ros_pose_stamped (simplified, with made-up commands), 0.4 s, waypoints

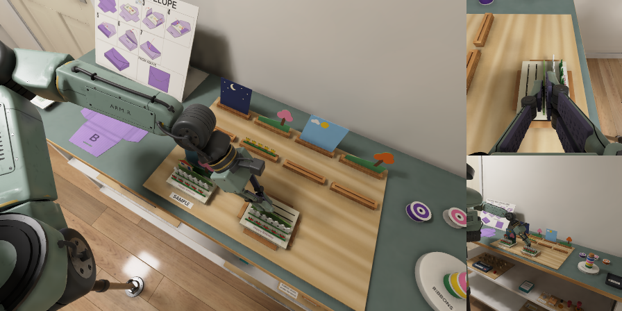R 587 -183 90, 15 -71 -69, -98 -20 0, 4. Base. Camera 382 -220 583, 44 31 -84, 64 -76 6
pose: {position: {x: 0.5874, y: -0.1826, z: 0.0901}, orientation: {x: 0.713, y: -0.581, z: 0.306, w: 0.248}}
gripper: {position: 0.0039}
base: {forward: 0.0000, left: 0.0000, turn_left: 0.000}

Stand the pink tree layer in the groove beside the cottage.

pose: {position: {x: 0.6014, y: -0.1764, z: 0.1467}, orientation: {x: 0.713, y: -0.580, z: 0.305, w: 0.248}}
gripper: {position: 0.0171}
